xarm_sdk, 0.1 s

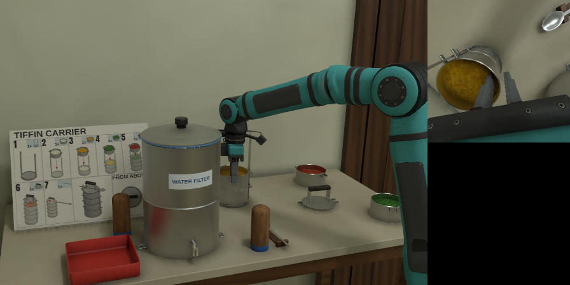R 661 343 104, 1 0 -100, -98 18 0, 20. Base. Camera -800 772 679, 93 -23 -29, -24 -97 2
arm.set_servo_cartesian([660.6, 342.6, 104.5, -179.7, 0.2, -100.5])
arm.set_gripper_position(158)
base.move(0.0, 0.0, 0.0)

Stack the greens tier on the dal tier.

arm.set_servo_cartesian([661.3, 342.5, 112.9, -179.7, 0.2, -100.5])
base.move(0.1, -0.2, 0.0)
